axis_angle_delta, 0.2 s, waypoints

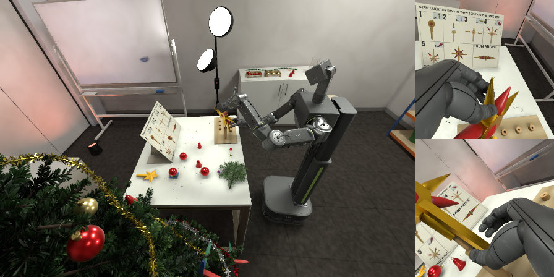R 593 16 1116, 73 68 -8, 68 -74 0, 28, tips 13 19 104, 18 59 105, 3 60 105, -9 34 91, -21 42 88. L 649 66 1301, 10 -74 -66, -95 -27 16, 9, tips 12 -29 105, 21 -49 105, 4 -51 105, -8 -36 47, -18 -35 43. Base. Camera 533 1069 1916, 17 -73 -66, -98 -17 -7

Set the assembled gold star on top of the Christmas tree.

right position: 0.6 0.8 -0.2; rotation: -0.12 0.03 0.99 0.5; gripper: 2.8; thumb: 0.0 0.0 0.0; index: 0.0 0.0 0.0; middle: 0.0 0.0 0.0; ring: 0.0 0.1 0.0; little: 0.0 0.1 0.0
left position: -0.1 0.0 0.1; rotation: -0.90 -0.41 -0.10 0.1; gripper: 0.0; thumb: 0.2 -2.1 -0.8; index: -0.2 0.9 -0.3; middle: 0.0 1.0 -0.4; ring: -0.1 0.1 0.0; little: 0.1 0.1 0.1
base: 0.0 0.0 0.0
